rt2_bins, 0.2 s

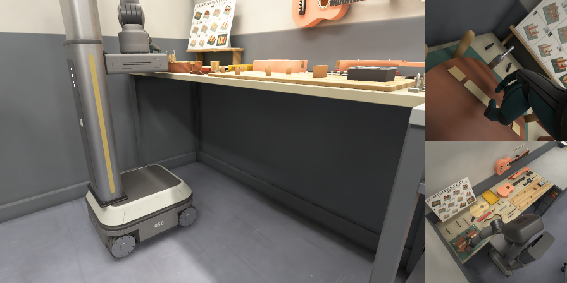R 329 340 850, 5 1 -100, 100 -1 4, 9, tips 15 25 90, 15 56 92, 5 37 53. Base. Camera -416 -1181 877, 58 75 -32, 79 -62 -1

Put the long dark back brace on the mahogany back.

0 128 128 160 128 128 128 203 128 126 129 128 129 128 128 127 132 128 128 128
